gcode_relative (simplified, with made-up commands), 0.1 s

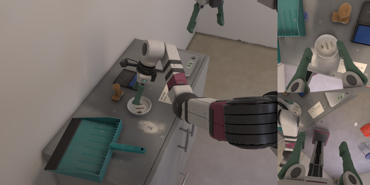R 525 52 1155, 0 0 -100, 0 -100 0, 100. L 554 303 895, 5 30 -95, 94 -34 -6, 74. Camera -174 520 1653, 68 -21 -70, -34 -94 -4

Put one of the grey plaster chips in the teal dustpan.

T2 G91 G1 X-0.9 Y1.0 Z-8.1 A-0.2 B0.7 C-0.2 S38.6
